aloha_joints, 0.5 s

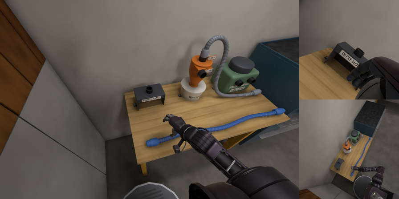R joints -22 40 -7 135 14 -49 32, 375 -183 128, 29 16 -94, 94 11 31, 62, tips 13 2 105, 18 77 105, 4 77 105, -11 77 102, -22 76 91. Torso joints 680. Base. Head -15 50. Camera 124 -23 677, 62 -17 -77, -26 -97 0
[-0.391, 0.691, -0.115, 2.362, 0.240, -0.853, 0.554, 0.77, 0.013, 0.002, 0.105, 0.018, 0.077, 0.105, 0.004, 0.077, 0.105, -0.011, 0.077, 0.102, -0.022, 0.076, 0.091, 0.680, 0.000, 0.000, 0.000, -0.263, 0.871]

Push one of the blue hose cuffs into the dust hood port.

[-0.491, 0.538, -0.172, 2.229, 0.257, -0.608, 0.596, 0.77, 0.013, 0.002, 0.105, 0.017, 0.077, 0.105, 0.004, 0.077, 0.105, -0.011, 0.077, 0.102, -0.023, 0.079, 0.090, 0.680, 0.000, 0.000, 0.000, -0.263, 0.871]
